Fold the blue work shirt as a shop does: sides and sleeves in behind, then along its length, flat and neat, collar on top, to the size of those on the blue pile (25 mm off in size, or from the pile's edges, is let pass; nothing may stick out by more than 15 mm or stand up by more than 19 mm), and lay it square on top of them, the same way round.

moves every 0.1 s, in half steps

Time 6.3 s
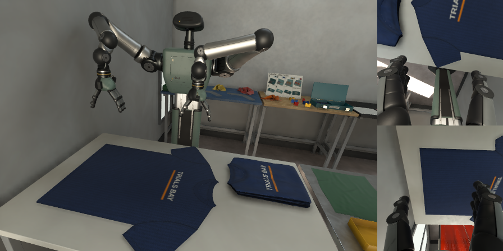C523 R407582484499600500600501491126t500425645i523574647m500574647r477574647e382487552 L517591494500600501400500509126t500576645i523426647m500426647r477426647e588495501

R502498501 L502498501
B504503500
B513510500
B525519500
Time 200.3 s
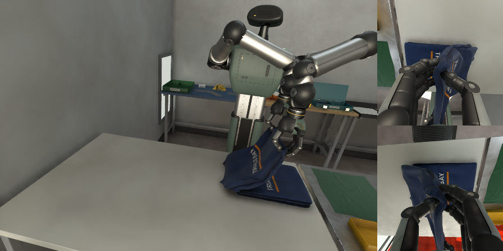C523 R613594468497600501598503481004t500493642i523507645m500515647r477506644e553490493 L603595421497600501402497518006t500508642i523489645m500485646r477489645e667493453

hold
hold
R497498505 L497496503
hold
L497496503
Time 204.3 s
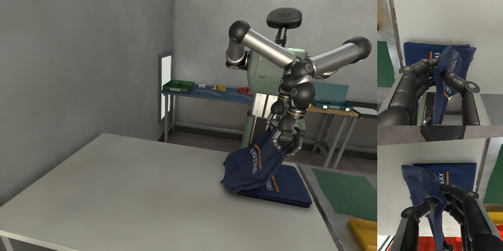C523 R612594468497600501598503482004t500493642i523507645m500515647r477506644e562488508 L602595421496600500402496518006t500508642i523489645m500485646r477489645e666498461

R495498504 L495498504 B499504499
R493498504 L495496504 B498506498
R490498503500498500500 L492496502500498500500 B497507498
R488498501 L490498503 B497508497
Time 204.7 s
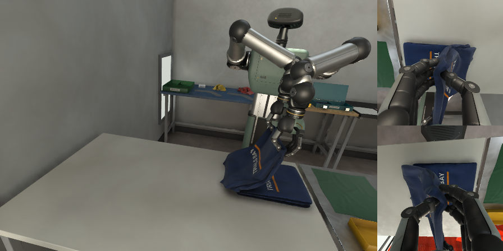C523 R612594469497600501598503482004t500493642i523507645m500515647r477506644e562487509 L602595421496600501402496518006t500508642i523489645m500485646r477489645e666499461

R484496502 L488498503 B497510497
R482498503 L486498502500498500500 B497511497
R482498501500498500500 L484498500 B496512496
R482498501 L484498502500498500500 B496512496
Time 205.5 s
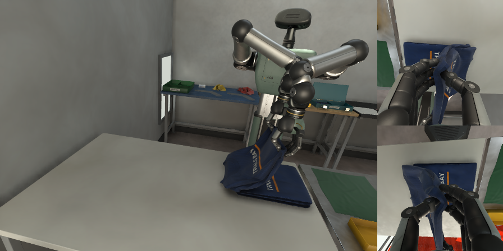C523 R612594469497600501598504482004t500493642i523507645m500515647r477506644e566487513 L602595421497600501402496518006t500508642i523489645m500485646r477489645e666501462

R475498501500498500500 L480500501500498500500 B495515495
R475498501 L480498501 B495516495
R476498502498498501500 L480498501500496500500 B495516495
R476498502 L482498501 B494516495
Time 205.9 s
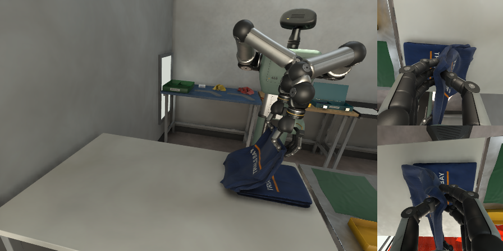C523 R612594468497600501598503481004t500493642i523507645m500515647r477506644e568486515 L602595421497600501402497518006t500508642i523489645m500485646r477489645e665503464

R478498502500498500500e491496506 L482498503 B495515495
R478498502500496500500 L480498503498498501500 B495514495
R480498501 L482498501 B495514496
R478498502 L484498502500498500500 B495513496
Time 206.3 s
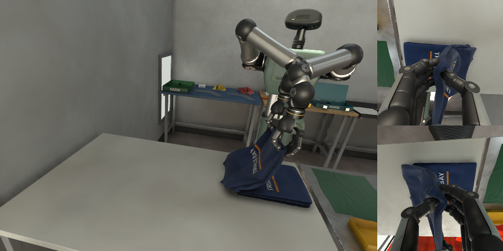C523 R612594468497600500598503482004t500493642i523507645m500515647r477506644e572485518 L602595421497600501402497518006t500508642i523489645m500485646r477489645e665505466

R482498503500498500500 L486498502 B496512496
R484498502 L486498502500498500500 B496512496
R484498502 L486498504 B497511497
R486498502 L492498502 B497509497
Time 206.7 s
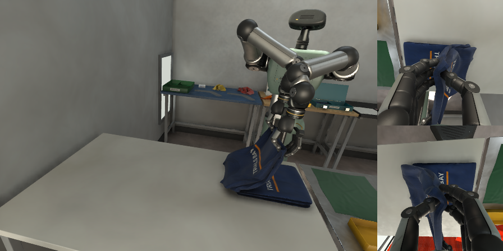C523 R612594468497600501598503482004t500493642i523507645m500515647r477506644e574485519 L602595421497600501402497518006t500508642i523489645m500485646r477489645e664507468

R488498501 L492500502 B497508497
R490498503500498500500 L493500504500498500500 B498507498
R494498502 L497498505 B499505499
R496498501 L499498502 B499503499
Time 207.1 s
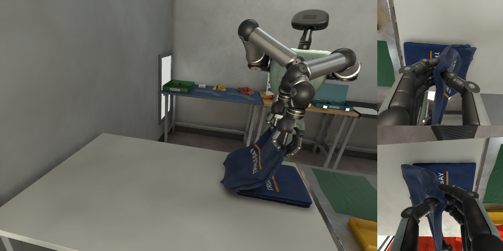C523 R612594468497600501598503482004t500493642i523507645m500515647r477506644e575485520 L602595421497600501402497518006t500508642i523489645m500485646r477489645e664509470

B499502499
R499498504
hold
hold
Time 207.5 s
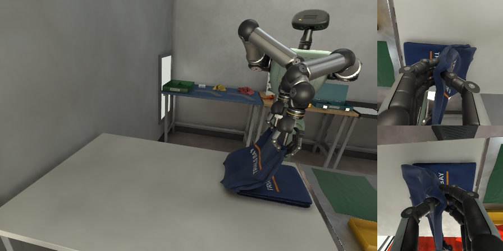C523 R612594468497600501598503482004t500493642i523507645m500515647r477506644e576485521 L602595421497600501402497518006t500508642i523489645m500485646r477489645e663510470

hold
R504500501 L507500504
R509504502 L511504503
R515510502501500502500 L517508502501500502500
R521514501 L523514502
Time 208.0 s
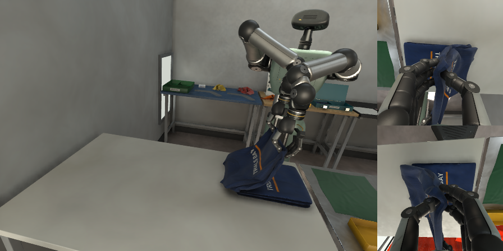C523 R613596468496600501598504482004t500493642i523507645m500515647r477506644e577486520 L603596421496600501402496518006t500508642i523489645m500485646r477489645e666509469

R527518499499500502500 L531520500501500502500
R531524498499500504500 L533524499499500504500
R533526499 L533526499
R533528499501500504500 L533526499501500504500
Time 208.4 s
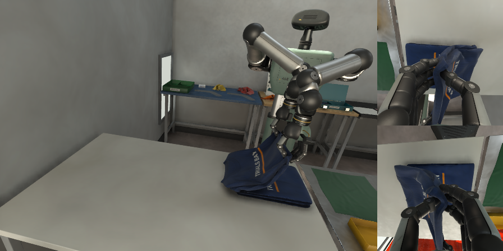C523 R620601468494600501598506482004t500493642i523507645m500515647r477506644e582490515 L610602420494600501402494518006t500508642i523490645m500485646r477489645e675508462

R529528500 L532526502501500504500
R529530500501500502500 L531528500
R527528501499500502500 L529530500501500504500
R525530501499500504500 L527530501
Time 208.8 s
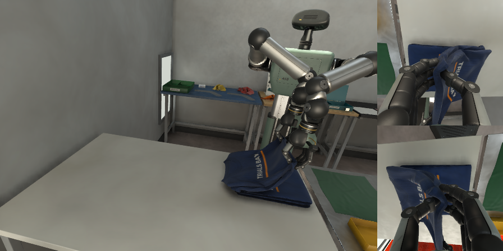C523 R626608467492600502598508482004t500493642i523507645m500515647r477506644e587494510 L616608419492600502402492518006t500508642i523490645m500485646r477489645e684510456

R527530501499500504500 L527530501501500504500
R527532501501500504500 L525532501499500504500
R525534501501500504500e536524482 L527532499499498504500
R523534500499500504500 L523532500501500504500
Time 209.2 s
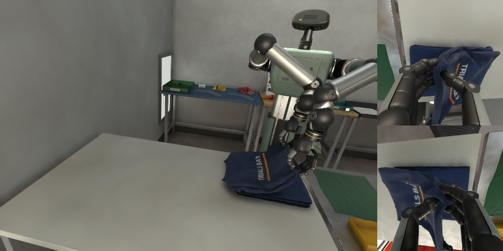C523 R631615466489599503598511482004t500493642i523507645m500515647r477506644e595500506 L621616419489599502402489518006t500508642i523490645m500485646r477489645e691514453

R521532501499500504500 L523534500501500504500
R521532502e524540483 L521534501501500504500
R523534502501500504500e521548484 L521534502502500506500t500482491
R523534502e519556485 L523534500
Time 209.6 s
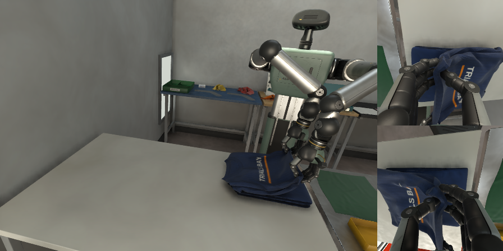C523 R636623466486599503597514482004t500493642i523507645m500515647r477506644e600507502 L626624418486599503403485518005t500508642i523490645m500485646r477489645e696518450

R523534502499498504500e517558487 L523534500499500504500i500508497r500509497
R521532501500500506500 L521532501500500506500t500482490
R521532502500500506500 L521532502502500506500m500515495
R521532502499500504500 L523532502501500504500r500510496
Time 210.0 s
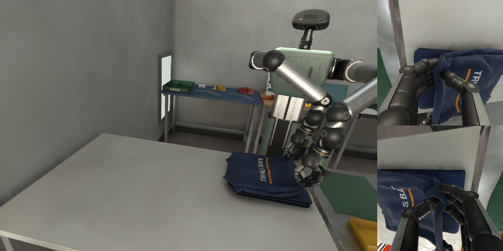C523 R641631465482598504597519482004t500493642i523507645m500515647r477506644e606517500 L631632418482598504403482518005t500508642i523490645m500485646r477489645e702522448

R517526502499500502500 L519526501499500504500
R513520503501500502500 L513520501i500509497
R507514504501500502500 L507514502501500502500
R505508503 L505508503
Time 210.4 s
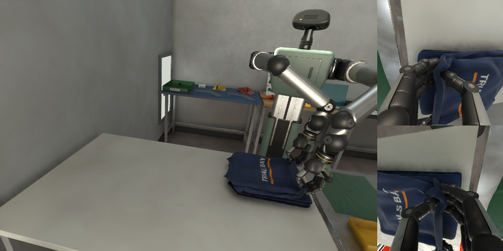C523 R644636465480598504596521482004t500493642i523507645m500515647r477506644e611522499 L634637418480598504404479518005t500508642i523490645m500485647r477490645e705526447

hold
hold
hold
hold
R503500503 L502498501
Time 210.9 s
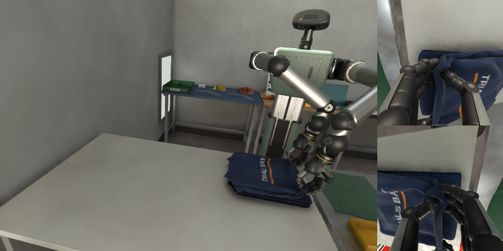C523 R644636465480598504596521482004t500493642i523507645m500515647r477506644e612522499 L635637418480598504404479518005t500508642i523490645m500485647r477490645e706526447

R505500503e502512499 L504500501
R509502502e504518499 L509502502500498500500
R512506499500498500500e510522497 L513504501
R513508501e514518498 L515508500
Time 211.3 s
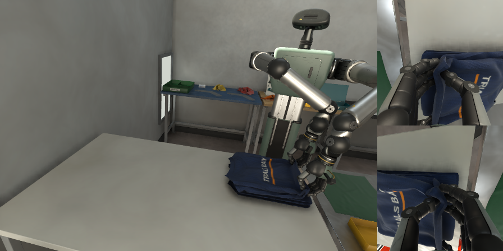C523 R646638465480598504596521483004t500493642i523507645m500515647r477506644e613525499 L637638417480598504404479517005t500508642i523490645m500485647r477489645e707526447

R513510503 L515512500500498500500
R511510501 L512510499
R508512500 L511512501
R507512502 L509512502
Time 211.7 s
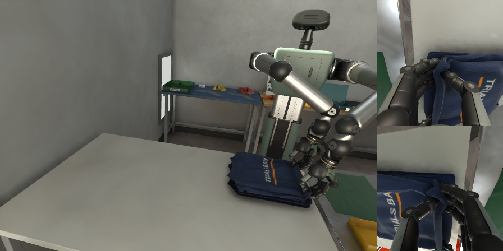C523 R648640464479598504596521483004t500493642i523507645m500515647r477506644e616528499 L639641417479598504404479517005t500508642i523490645m500485647r477489645e709528447

R505512503500498500500 L506512500t500481490
R502510501m500484494 L504510501
R501506502 L502506501i500509496
R501502504
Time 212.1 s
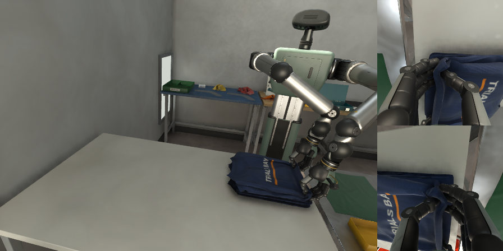C523 R649642464479598504596521484004t500493642i523507645m500515647r477507644e617529499 L640643416479598504404479517005t500508643i523490645m500485647r477489645e709529447

hold
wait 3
R504500501499500496500t500517491 L505498503499500496500t500482490
R508496500498500494500t500507496i500501499m500493497r500501500 L509496502498500494500t500492495i500501498m500507496r500502498
R508496500498500492500t500487502i500516502m500508500r500516502 L509496502498500492500t500512501i500487501m500492499r500488501
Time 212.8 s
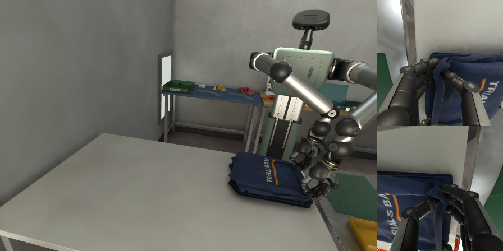C523 R650642464481598503597519484004t500493642i523508645m500515647r477507644e617529499 L641643416481598503403481517006t500508643i523490645m500485647r477489645e709529447

R509496502498500492500t500473503i500521502m500517500r500525502 L509496502498500492500t500526502i500478501m500483499r500478501
R507496502498500492500t500471503i500521502m500519500r500524502 L509496502500498492500t500528502i500479501m500481500r500479501
R504496501498500492500t500474501i500515501 L505496503500500492500t500526501
R504498501500500492500t500481500i500509500m500506500r500506500 L505496503498500492500t500519500i500494500m500494500r500494500
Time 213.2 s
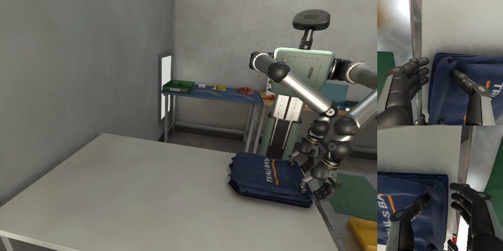C523 R652642463486599502598514484047t500467645i523530647m500533647r477532647e613529499 L643642416487599503402486517048t500533644i523468646m500467646r477468646e707527447

R507498502500500492500t500486499e485512500 L505496503498500494500t500513500
R507496502498500494500t500492499e484514502 L505496503498500494500t500508500
R504496501498500494500e482516503 L507496502498500492500t500497500e485510500
R506496500498500492500t500500499 L507496502498500492500t500493500e486510502
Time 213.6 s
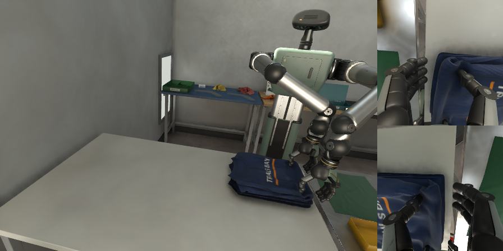C523 R654641463491600501598509484061t500455644i523534647m500534647r477534647e609531499 L644642416491600501402491517060t500544644i523466646m500466646r477466646e705527447

R506498500498500492500t500507501 L507498502500500494500t500492500e488512503
R505498503498500494500t500509501 L505496503500500494500
R507496502499500496500 L507496502498500494500
R507496502 L508496500
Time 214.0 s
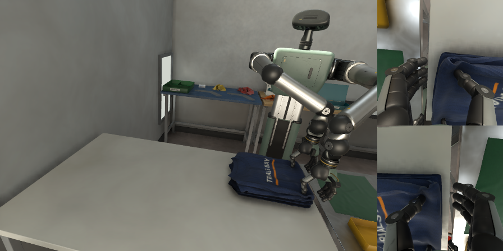C523 R655641463496600500599504483054t500462645i523534647m500534647r477534647e607532499 L646642415496600501401496517054t500537644i523466646m500466646r477466646e704528448

R507498502 L509498502
hold
R502498501t500501500
Lt500498500
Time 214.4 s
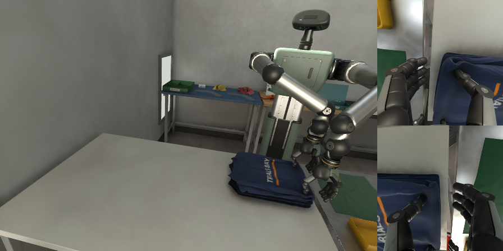C523 R656641463496600500599504483053t500463645i523534647m500534647r477534647e608532499 L647641415496600501401496517053t500537644i523466646m500466646r477466646e705528448

hold
Lt500498500
Lt500498501
R499498502499500498500
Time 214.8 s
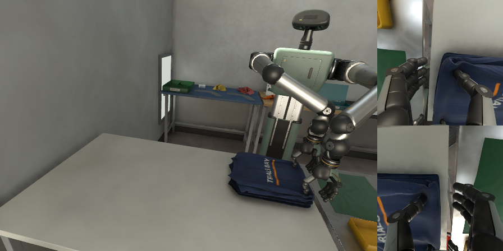C523 R656641463496600500599504483052t500464645i523534647m500534647r477534647e608532499 L647642415496600501401496517052t500535645i523466646m500466646r477466646e704528448

R501500504 L501500502
R501500504499500498500 L501500502499500498500
R501500504499500498500 L502502501499500496500
R503500503501500496500t500501500 L504502499499500496500
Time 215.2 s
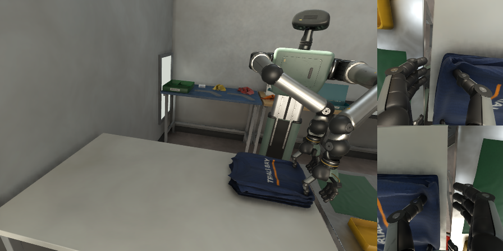C523 R657641463498600500599502483053t500464645i523534647m500534647r477534647e607532500 L647642415498600500401498517052t500535646i523466646m500466646r477466646e704528448

R504500505500500494500 L506502498499500496500
R504500507 L505500496499500496500t500499499
R507500511 L505500495
R511500516t500502500 L506502490
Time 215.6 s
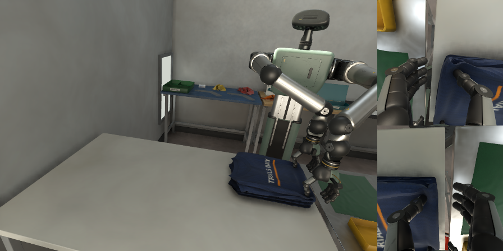C523 R658642464500600500599500483052t500464645i523534647m500534647r477534647e606533500 L648642414499600500401499517053t500536645i523466646m500466646r477466646e702528448

R509500518 L506502486
R509500518 L505500486
R507500517 L504500484
R507500519 L502500485
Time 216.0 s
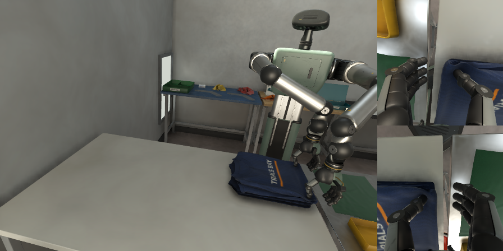C523 R660642468500600500599500484052t500464645i523534647m500534647r477534647e606533500 L649643411499600500402499518053t500536645i523466646m500466646r477466646e701529448

R507500519 L502500485
R505500517 L503500487t500498500e486520502
R505500517 L501500487e486524504
R504500515 L501502489
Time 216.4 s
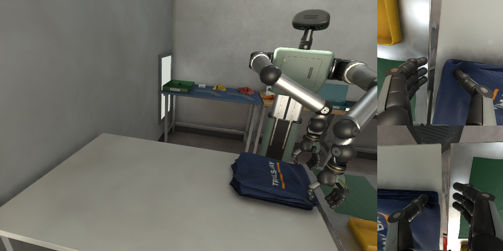C523 R662642471500600500599500483051t500465645i523534647m500534647r477534647e605534500 L649643408499600500402499517053t500536645i523466646m500466646r477466646e700531449

R504498515t500499500 L499500490
R502492514 L500494492t500497500
R499486513 L498488492
R498480509498500501500 L498480494
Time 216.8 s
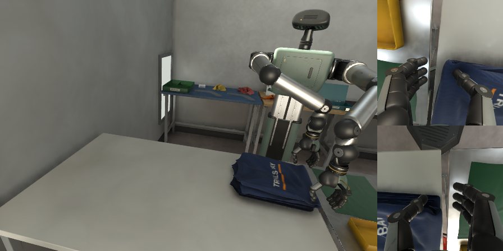C523 R662640473500600500599500483051t500465645i523534647m500534647r477534647e604533500 L649641405500600500401500517051t500535645i523466646m500466646r477466646e699532449

R497476505 L496476501
R492470502 L492466508t500500501
R486464502 L488460516t500501500
R479458499 L484456519t500502500
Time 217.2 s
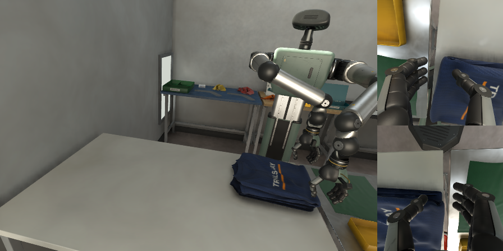C523 R661633473500600500599500483052t500464645i523534647m500534647r477534647e602529500 L647634406500600500401500517051t500534645i523466646m500466646r477466646e700527449

R475456499 L479454520
R472458497e478466504 L475454523e492490502
R470462498 L473458524e485478504
R471468500 L475466521e479476506
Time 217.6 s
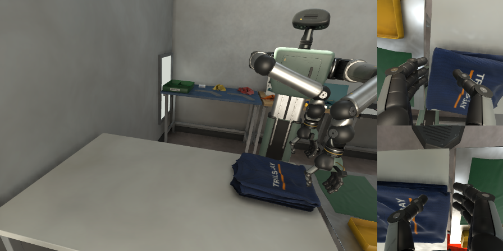C523 R654625472500600500599500483052t500464645i523534647m500534647r477534647e596522501 L642625410500600500401500517052t500536645i523466646m500466646r477466646e699522449

R471474500 L476470517
R482482501 L484482511
L495494505
hold
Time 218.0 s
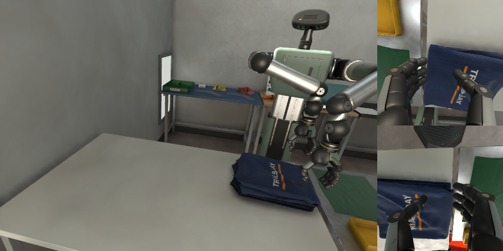C523 R651622472500600500599500483052t500464645i523534647m500534647r477534647e592520502 L639622412500600500401500517052t500536645i523466646m500466646r477466646e697519450

hold
hold
hold
R482490503 L484488511
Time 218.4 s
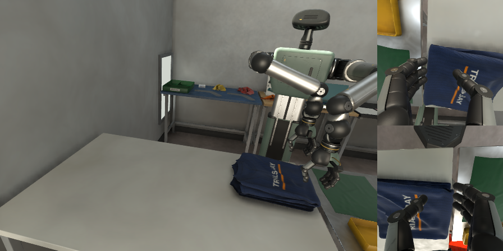C523 R651622472500600500599500483052t500464645i523534647m500534647r477534647e593520502 L639622412500600500401500517052t500536645i523466646m500466646r477466646e697519450

R465480501e482468509 L469478517
R457476501e477456513 L460474519
R455478502500500500500e471470514 L458478522
R453482502e465482516 L456482522
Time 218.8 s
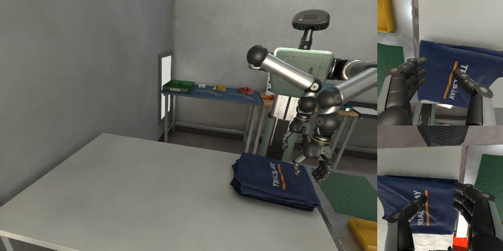C523 R642617472500600500599500483052t500464645i523534647m500534647r477534647e587513505 L630617416500600500401500517052t500536645i523466646m500466646r477466646e691518452

R453484502 L457484518
R457488503 L462488514
R464490504 L469490515
R476494502 L478494512
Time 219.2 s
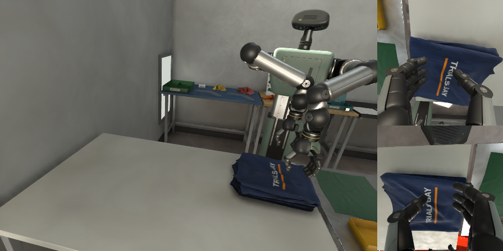C523 R633615472500600500599500483052t500464645i523534647m500534647r477534647e579510509 L622615418500600500401500517052t500536645i523466646m500466646r477466646e684518455

R486496502 L488496508
L497498505
L501498504
hold
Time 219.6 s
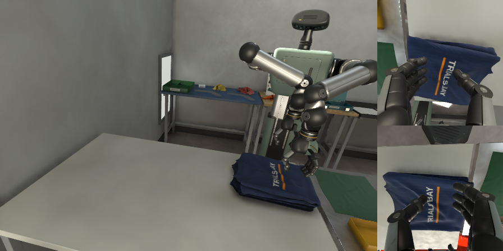C523 R632615472500600500599500483052t500464645i523534647m500534647r477534647e578510510 L621615419500600500401500517052t500536645i523466646m500466646r477466646e682518456

R501498502
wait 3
L503498503
hold
hold
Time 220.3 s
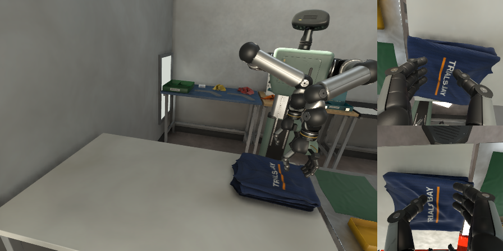C523 R632615472500600500599500483052t500464645i523534647m500534647r477534647e578510509 L621615419500600500401500517052t500536645i523466646m500466646r477466646e682518456

hold
B502496500
B508485502
L499500504 B515472503
